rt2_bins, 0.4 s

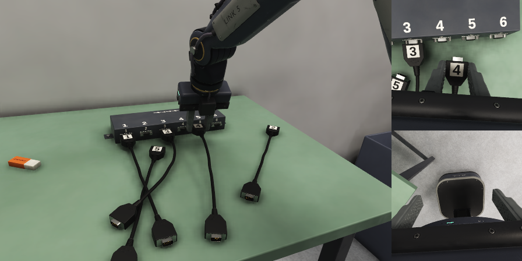R 445 6 222, 0 0 -100, 0 -100 0, 110. L 400 634 51, 31 21 -93, 59 -81 1, 33. Camera -190 401 346, 83 34 -44, 40 -92 5

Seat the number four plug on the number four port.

0 128 128 128 128 128 128 0 127 145 112 128 128 151 205
